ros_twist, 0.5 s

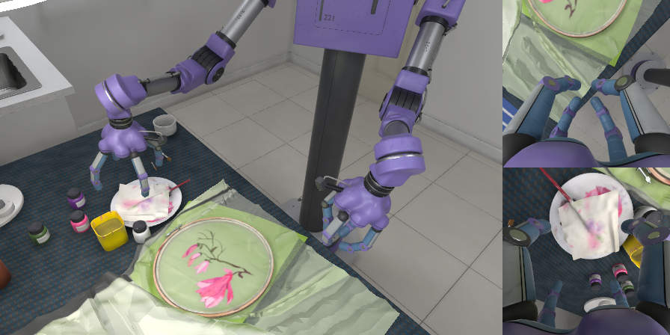R 636 -525 120, 2 -9 -100, 85 -53 6, 170, tips 0 -95 179, 95 0 179, 0 95 179, -94 0 179. L 690 100 144, 6 -29 -96, -56 -80 21, 35, tips 0 27 179, 27 0 179, 0 -27 179, -26 0 179. Camera 1280 70 844, -72 -23 -66, -32 95 1

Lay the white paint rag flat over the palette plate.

right_twist: {linear: {x: 0.020, y: 0.017, z: -0.070}, angular: {x: -0.23, y: -0.06, z: 0.15}}
right_gripper: {position: 0.158}
right_thumb: {thumb_x: 0.000, thumb_y: 0.004, thumb_z: 0.000}
right_index: {index_x: -0.012, index_y: 0.000, index_z: 0.000}
right_middle: {middle_x: 0.000, middle_y: -0.012, middle_z: 0.000}
right_ring: {ring_x: 0.012, ring_y: 0.000, ring_z: 0.000}
left_twist: {linear: {x: 0.000, y: 0.000, z: 0.000}, angular: {x: 0.00, y: 0.00, z: 0.00}}
left_gripper: {position: 0.035}
left_thumb: {thumb_x: 0.000, thumb_y: 0.000, thumb_z: 0.000}
left_index: {index_x: 0.000, index_y: 0.000, index_z: 0.000}
left_middle: {middle_x: 0.000, middle_y: 0.000, middle_z: 0.000}
left_ring: {ring_x: 0.000, ring_y: 0.000, ring_z: 0.000}
